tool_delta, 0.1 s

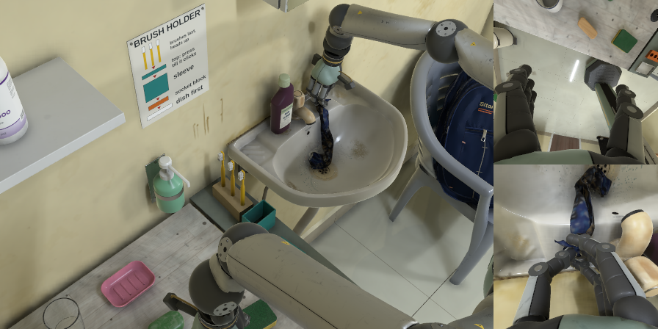R 234 1134 1264, -13 99 1, -70 -9 -71, 0, tips 0 -7 144, 23 -4 144, 0 10 149, -23 -5 144. L -31 920 382, 0 100 0, 53 0 85, 126, tips 0 76 145, 23 -74 147, 0 -74 147, -23 -74 147. Base. Camera 1259, 1 75 66, 100 -1 0

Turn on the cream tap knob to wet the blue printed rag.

R499499501500500500500t500507497i500500500m500487495r500500500 L500500500 B500500500
